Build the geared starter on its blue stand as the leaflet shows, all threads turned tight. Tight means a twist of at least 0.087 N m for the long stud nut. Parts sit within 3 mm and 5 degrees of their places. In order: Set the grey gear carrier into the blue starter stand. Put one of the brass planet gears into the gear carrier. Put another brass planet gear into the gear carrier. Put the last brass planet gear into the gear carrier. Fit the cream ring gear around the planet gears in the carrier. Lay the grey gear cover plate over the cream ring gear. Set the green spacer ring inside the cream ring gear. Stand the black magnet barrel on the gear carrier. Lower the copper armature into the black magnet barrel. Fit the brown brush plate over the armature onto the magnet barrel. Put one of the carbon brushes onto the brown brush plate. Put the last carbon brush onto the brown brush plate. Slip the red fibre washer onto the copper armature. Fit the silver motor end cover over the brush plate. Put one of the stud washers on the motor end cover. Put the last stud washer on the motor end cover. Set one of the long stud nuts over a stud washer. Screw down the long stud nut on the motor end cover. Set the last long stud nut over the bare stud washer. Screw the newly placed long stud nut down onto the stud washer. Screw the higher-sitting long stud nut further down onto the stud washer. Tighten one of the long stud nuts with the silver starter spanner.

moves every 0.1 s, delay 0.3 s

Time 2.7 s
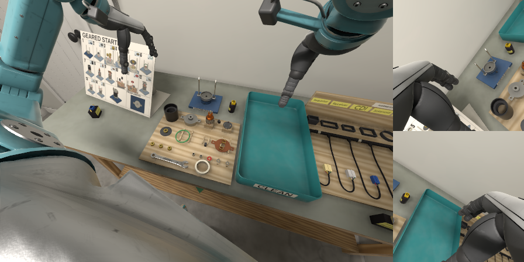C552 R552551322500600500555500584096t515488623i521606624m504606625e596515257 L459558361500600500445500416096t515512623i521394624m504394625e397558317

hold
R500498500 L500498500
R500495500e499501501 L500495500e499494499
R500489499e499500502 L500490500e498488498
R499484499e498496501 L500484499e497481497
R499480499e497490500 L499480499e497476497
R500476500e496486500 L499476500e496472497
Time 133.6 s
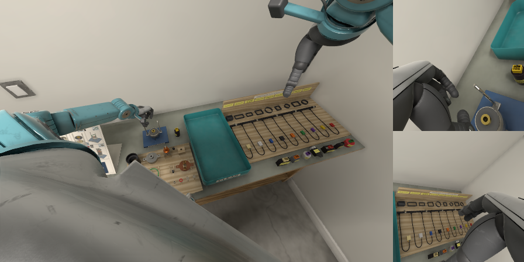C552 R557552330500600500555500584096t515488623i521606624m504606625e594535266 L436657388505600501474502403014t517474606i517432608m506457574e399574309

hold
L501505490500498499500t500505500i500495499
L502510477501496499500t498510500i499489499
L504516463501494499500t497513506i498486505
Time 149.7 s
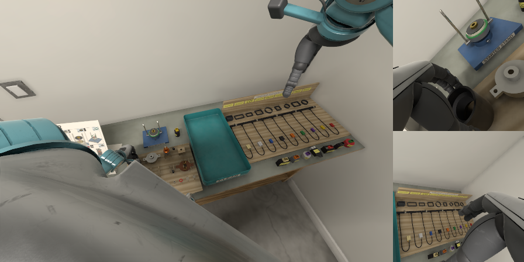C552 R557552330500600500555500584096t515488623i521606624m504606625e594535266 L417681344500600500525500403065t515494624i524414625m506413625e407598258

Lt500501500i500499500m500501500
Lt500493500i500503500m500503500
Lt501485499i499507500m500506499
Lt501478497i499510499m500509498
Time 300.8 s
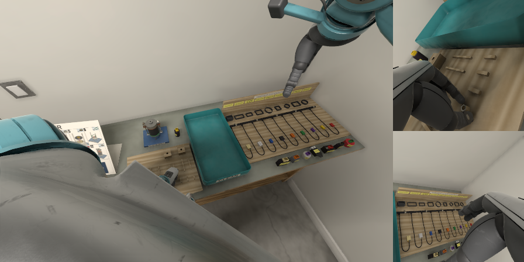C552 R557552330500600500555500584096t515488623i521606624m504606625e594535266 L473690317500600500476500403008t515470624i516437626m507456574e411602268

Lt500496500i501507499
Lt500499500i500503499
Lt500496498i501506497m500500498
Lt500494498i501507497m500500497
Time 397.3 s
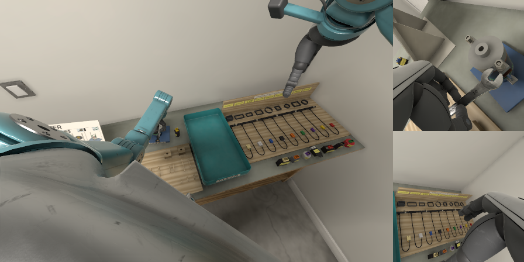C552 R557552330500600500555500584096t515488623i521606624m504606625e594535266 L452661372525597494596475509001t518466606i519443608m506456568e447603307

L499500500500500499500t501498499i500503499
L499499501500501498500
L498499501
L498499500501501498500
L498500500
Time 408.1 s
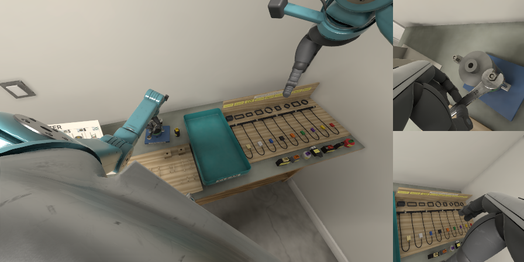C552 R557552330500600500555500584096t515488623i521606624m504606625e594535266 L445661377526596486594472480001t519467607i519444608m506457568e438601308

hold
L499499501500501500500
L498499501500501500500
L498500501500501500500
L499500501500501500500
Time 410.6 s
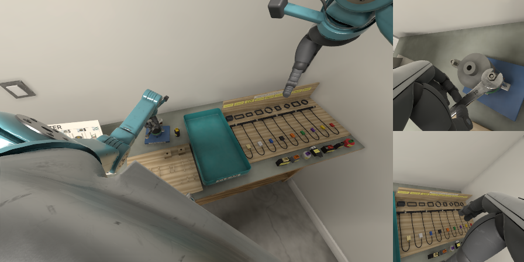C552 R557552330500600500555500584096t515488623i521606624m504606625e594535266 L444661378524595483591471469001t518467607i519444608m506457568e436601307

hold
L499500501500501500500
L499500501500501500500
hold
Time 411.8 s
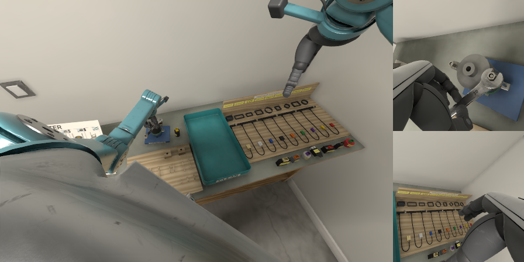C552 R557552330500600500555500584096t515488623i521606624m504606625e594535266 L443661378523595482589471464001t518467607i519444608m506457568e435601307

L500500500500500500500
L500500500500500500500
hold
hold
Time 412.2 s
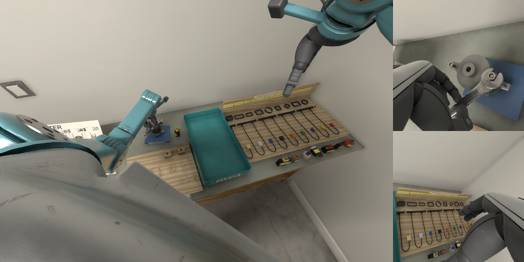C552 R557552330500600500555500584096t515488623i521606624m504606625e594535266 L443661378523596481588472463001t518467607i519444608m506457568e434600307

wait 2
L499499501500501500500
hold
L499499501500501499500
L498500501500501499500
hold
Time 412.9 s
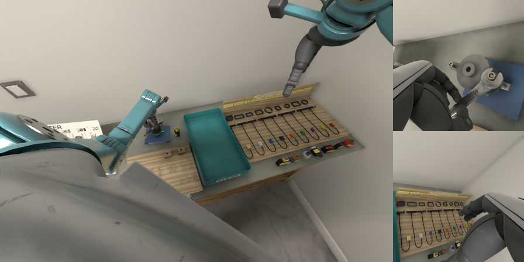C552 R557552330500600500555500584096t515488623i521606624m504606625e593535266 L443661378523596481588472462001t519467607i519444608m506457568e434601307

hold
hold
hold
L499499501500501500500
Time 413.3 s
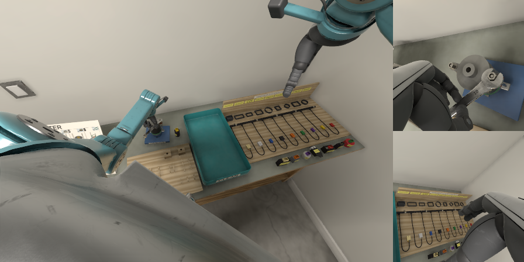C552 R557552330500600500555500584096t515488623i521606624m504606625e593535266 L442661378523595481587471461001t519467607i519444608m506457568e434600307

hold
L498500501500501500500
L498500501500501500500
L498500501500501500500
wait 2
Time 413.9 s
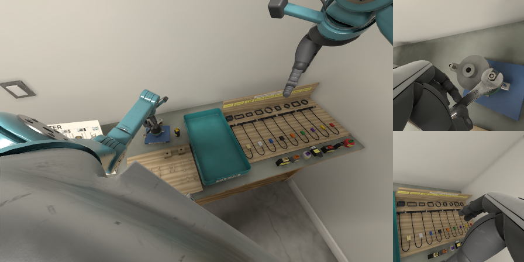C552 R557552330500600500555500584096t515488623i521606624m504606625e593535266 L442661379523595480587471460001t519467607i519444608m506457568e433600307

L499499500
L500499500500499500500
L500500500500498500500
L500500500500498500500
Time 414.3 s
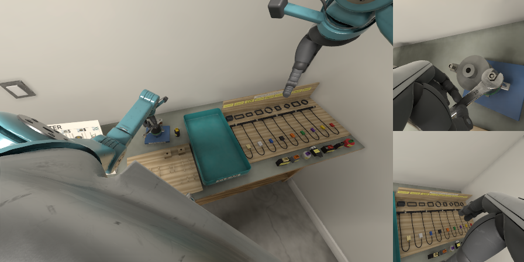C552 R557552330500600500555500584096t515488623i521606624m504606625e593535266 L442661379523595480586471459001t519467607i519444608m506457568e433600307

L501500500500498500500
L501500500500498500500
L501500499500498500500
L501500499500498500500
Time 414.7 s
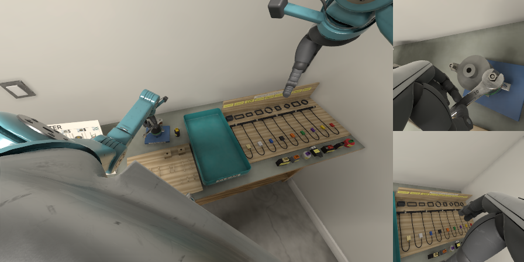C552 R557552330500600500555500584096t515488623i521606624m504606625e594535266 L442660378523595481587471461001t519467607i519444608m506457568e434600307

L501500499500498500500
L501500499500498500500
L500500497
L499499494500499500500
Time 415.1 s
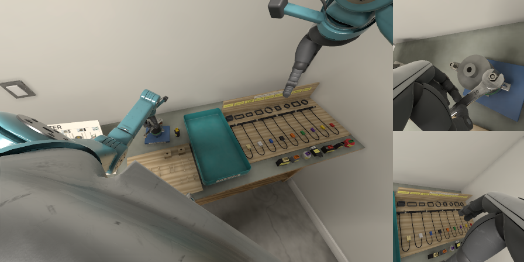C552 R557552330500600500555500584096t515488623i521606624m504606625e594535266 L442660378524595482588471463001t519467607i519444608m506457568e434601307

L498498490
L497495488
L495485490500499500500
L489475493500498500500t501494497
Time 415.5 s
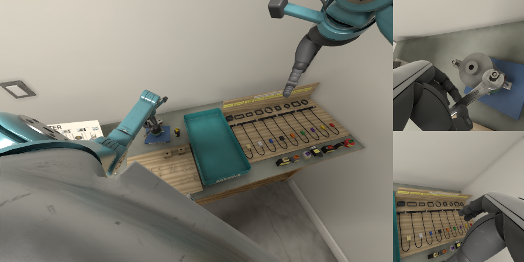C552 R557552330500600500555500584096t515488623i521606624m504606625e594535266 L442660377524595482589471465001t519467607i519444608m506457568e434601306

L472480493500494500500t501493496i501505498m500499499
L457494491500491500500
L461509492500492500500t501492496i501506497m500499498
L475518495499495500500
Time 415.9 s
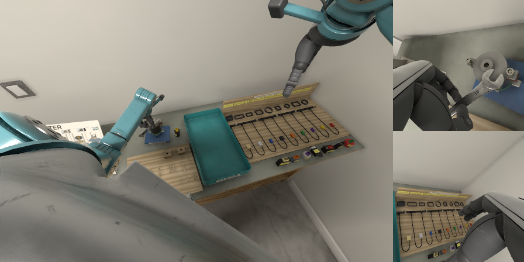C552 R557552330500600500555500584096t515488623i521606624m504606625e593535266 L439653373525595483590471467001t519466607i519444608m506456568e430602302

L489519500t501490495i501507496m500500497
L497514503
L501508502
L500503501
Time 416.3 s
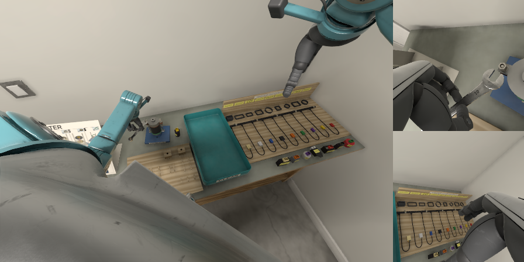C552 R557552330500600500555500584096t515488623i521606624m504606625e594535266 L425657370526595485593470477001t519466607i520445608m506455566e425602299

hold
Lt501490494i500507498m500499499
hold
L501500500501500499500
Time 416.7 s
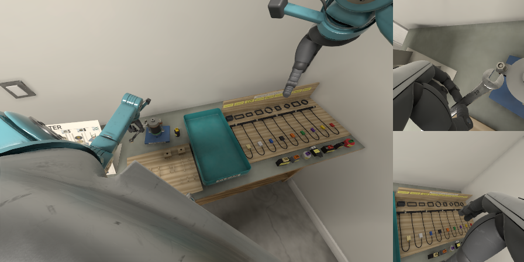C552 R557552330500600500555500584096t515488623i521606624m504606625e594535266 L425660371526595485593471476001t519466607i520445607m506456564e425602299

L501500500501499497500
L500500499500499496500
L500500499500499495500
L501500500500499495500
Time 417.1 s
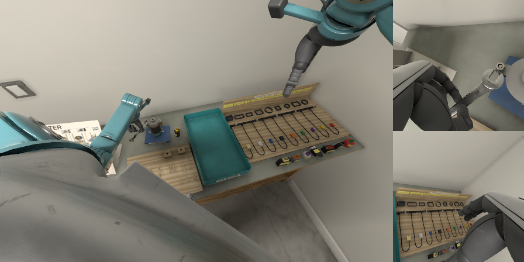C552 R557552330500600500555500584096t515488623i521606624m504606625e594535266 L425660371527595486592470476001t519466607i519445608m506455563e425602299

L501500500501499495500
L501500500501499495500
L500501499500499494500
L500500499500499494500
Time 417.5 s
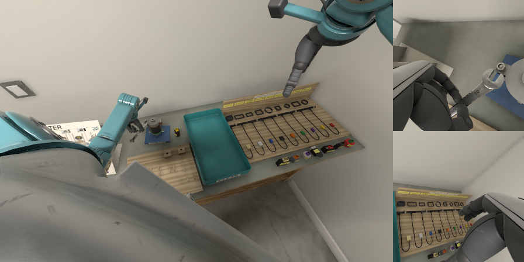C552 R557552330500600500555500584096t515488623i521606624m504606625e594535266 L426660371534593486591464478001t519466607i519445608m506455563e425602299

L501500499500499495500
L501500500501499495500
L501501500501499495500
hold
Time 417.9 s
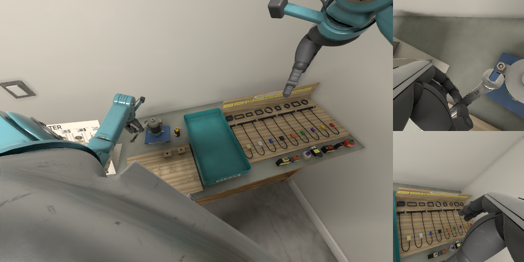C552 R557552330500600500555500584096t515488623i521606624m504606625e594535266 L426660371541590487588457479001t519466607i519445608m506455563e424602298

hold
L500500500500500499500
hold
hold
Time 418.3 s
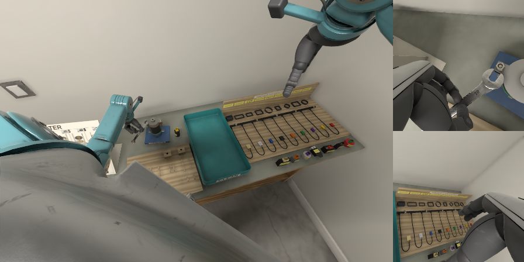C552 R557552330500600500555500584096t515488623i521606624m504606625e594535266 L427660371546588489585452479001t519466607i519445608m506455563e424602297

hold
L499499500
L499500501500501500500
L498500501500502500500
L499500501500502500500
L499500501501502500500
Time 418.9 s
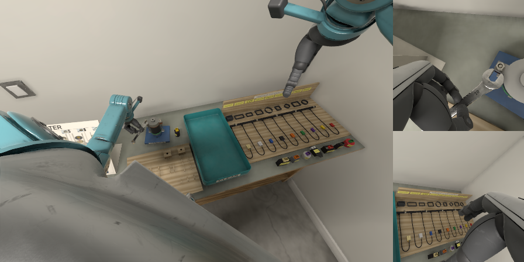C552 R557552330500600500555500584096t515488623i521606624m504606625e594535266 L427660371547587489585451479001t519466607i519445608m506455563e424602297

L499500501501502500500i501506497
L499500501500502500500
L499500501500502500500
L499500502
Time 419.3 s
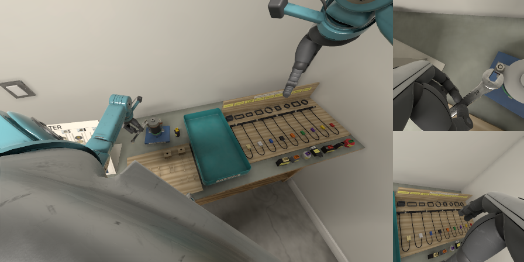C552 R557552330500600500555500584096t515488623i521606624m504606625e594535266 L426660371547587488584452477001t519466607i519445608m506455563e424602297

L499500502
L500499503
hold
L500500502t501489493i500505498
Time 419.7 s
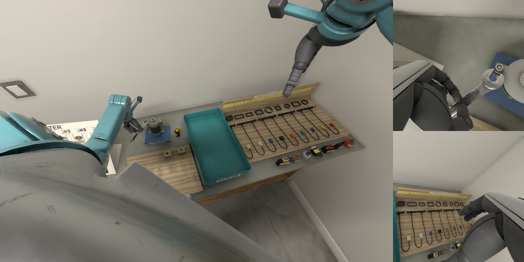C552 R557552330500600500555500584096t515488623i521606624m504606625e594535266 L426661371547588487584452475001t519466607i520445608m506455563e423601298

L500500503
L500500504
L500500500
hold
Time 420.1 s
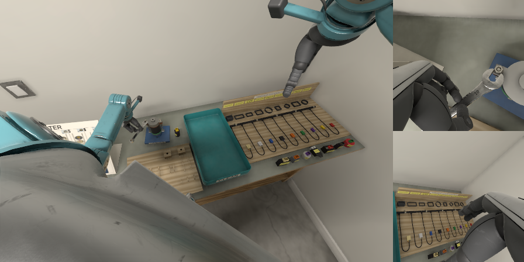C552 R557552330500600500555500584096t515488623i521606624m504606625e594535266 L426660372547588487584452475001t519466607i520445608m506455563e423601299

hold
hold
hold
hold
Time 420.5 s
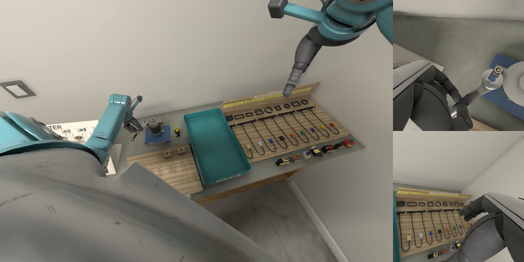C552 R557552330500600500555500584096t515488623i521606624m504606625e594535266 L425661372547588487584452474001t519466607i519444608m506455563e423601299

L501498497499500501500
L501496494498500501500
L503495489499503501500
L505495485501506502500
L508503480503511503500
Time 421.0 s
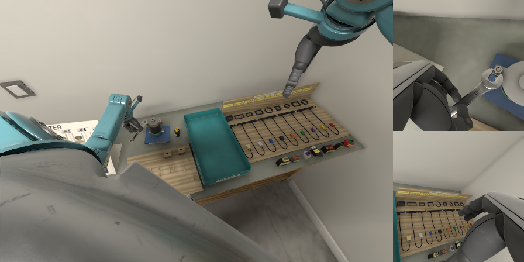C552 R557552330500600500555500584096t515488623i521606624m504606625e594535266 L426660372546588486584452475001t519466607i519444608m506455563e423601298

L512511476504515504500
L514516474505517504500
L514516473505517504500
L513516473505517504500
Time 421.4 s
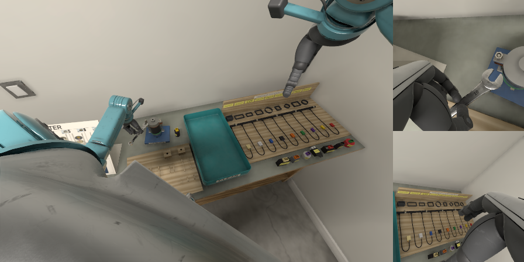C552 R557552330500600500555500584096t515488623i521606624m504606625e594535266 L427659366542589484583455467001t519466607i519444608m506455563e422603292

L514516473505518504500
L514517473504518504500
L514516473504517504500
L514516473505517504500
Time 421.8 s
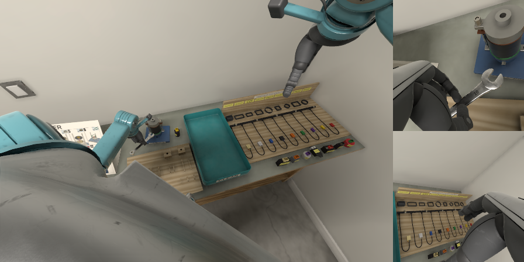C552 R557552330500600500555500584096t515488623i521606624m504606625e594535266 L433666355532593481575463445001t519466607i519444608m506455563e419605278

L514516472505517504500
L514517472505517504500e493495477
L514517472505518504500
L513516473505518504500
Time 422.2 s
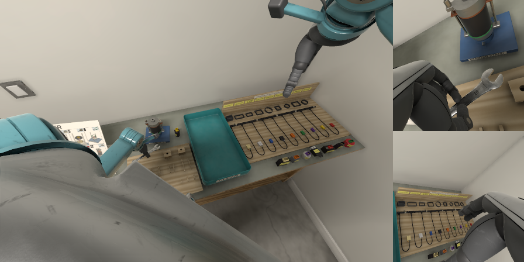C552 R557552330500600500555500584096t515488623i521606624m504606625e594535266 L438673344521596481560472425001t519466607i519444608m506455563e417605267

L513517474505517504500
L511521479504513503500
L507525485502509502500
L503523493
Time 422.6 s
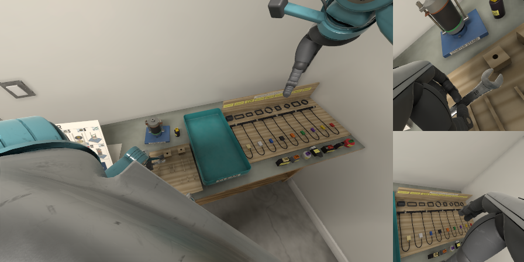C552 R557552330500600500555500584096t515488623i521606624m504606625e594535266 L443680332510598484540481410001t519466607i519444608m506455563e415603257

L501518498
L500511500
L500507500
hold
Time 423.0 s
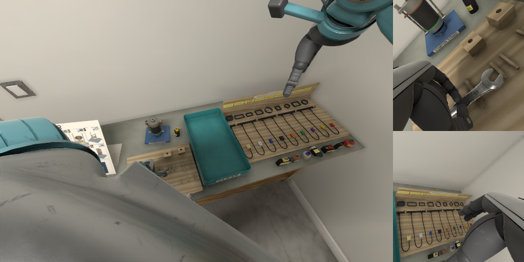C552 R557552330500600500555500584096t515488623i521606624m504606625e594535266 L446689325504599486527486405001t519466607i519444608m506455563e417603254

L500501501501500501500
hold
L500501500500500500500
hold
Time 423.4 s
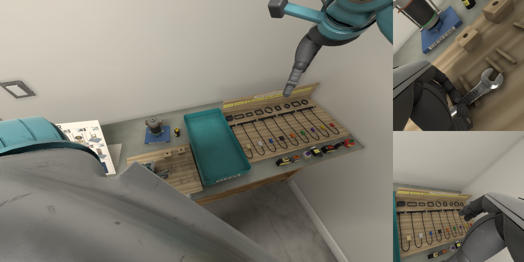C552 R557552330500600500555500584096t515488623i521606624m504606625e594535266 L447693326505599486528486405001t519466607i519444608m506455563e419604254

hold
Lt500494497i500503499
Lt500500501i500501500
Lt500501500i500499500
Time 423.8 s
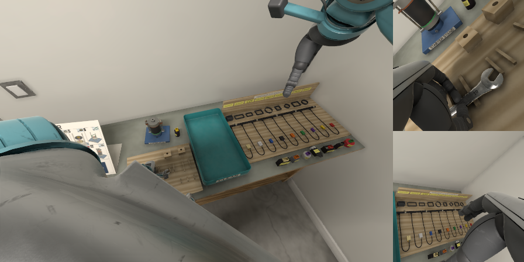C552 R557552330500600500555500584096t515488623i521606624m504606625e594535266 L447693326504599487527486405001t519466607i519444608m506455563e419604254

Lt500502500i500498500
Lt500503500i500498500
Lt500504501i500497500
Lt499508501i499491499m500501504
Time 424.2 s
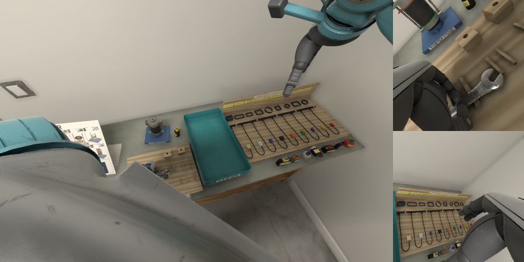C552 R557552330500600500555500584096t515488623i521606624m504606625e594535266 L447693326504599487527486405002t519467607i519444609m506455563e419604254

Lt499505500i499492499m500502507
Lt499502499m500502507
Lt499499499m500501507
hold
